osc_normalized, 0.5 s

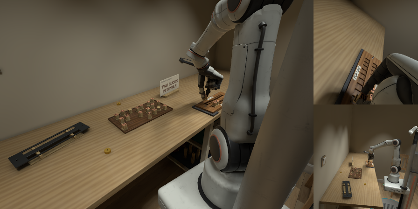R 466 -346 885, -1 -1 -100, 8 -100 1, 2, tips 23 50 176, 22 83 177, 9 63 89, -14 61 80, -31 59 72. Base. Camera -101 355 1264, 75 -48 -46, -54 -84 -2

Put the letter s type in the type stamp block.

[-0.017, -0.070, -0.020, 0.005, 0.000, 0.073, 1.00, 0.000, 0.000, 0.000, 0.000, 0.000, 0.000, 0.000, 0.000, 0.000, 0.000, 0.000, 0.000, 0.000, 0.000, 0.000, 0.000, 0.000, 0.000]
